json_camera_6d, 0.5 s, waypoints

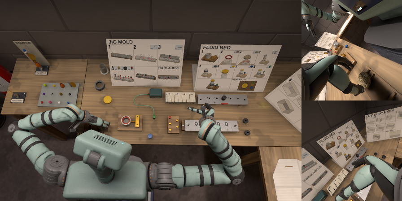R 217 29 967, -49 -36 80, 87 -14 47, 81, tips 13 -10 103, 18 89 104, 3 90 105. L -272 133 1164, 6 28 96, -99 -12 10, 54, tips 13 -6 104, 20 -72 105, 5 -73 106. Base. Camera 1187, 0 -38 -93
{"right": {"position": [0.217, 0.029, 0.967], "rotation": [0.054, -0.923, -0.381, 0.871, -0.143, 0.470], "gripper": 0.081, "thumb": [0.013, -0.010, 0.103], "index": [0.018, 0.089, 0.104], "middle": [0.003, 0.090, 0.105]}, "left": {"position": [-0.272, 0.133, 1.164], "rotation": [-0.140, 0.952, -0.273, -0.988, -0.117, 0.098], "gripper": 0.054, "thumb": [0.013, -0.006, 0.104], "index": [0.020, -0.072, 0.105], "middle": [0.005, -0.073, 0.106]}, "base": [0.000, 0.000, 0.000]}

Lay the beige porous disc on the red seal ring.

{"right": {"position": [0.217, 0.029, 0.968], "rotation": [0.054, -0.923, -0.381, 0.872, -0.143, 0.469], "gripper": 0.081, "thumb": [0.013, -0.010, 0.103], "index": [0.018, 0.089, 0.104], "middle": [0.003, 0.090, 0.105]}, "left": {"position": [-0.275, 0.136, 1.171], "rotation": [-0.098, 0.922, -0.374, -0.995, -0.090, 0.039], "gripper": 0.054, "thumb": [0.013, -0.006, 0.104], "index": [0.020, -0.072, 0.105], "middle": [0.005, -0.073, 0.106]}, "base": [0.000, 0.000, 0.000]}
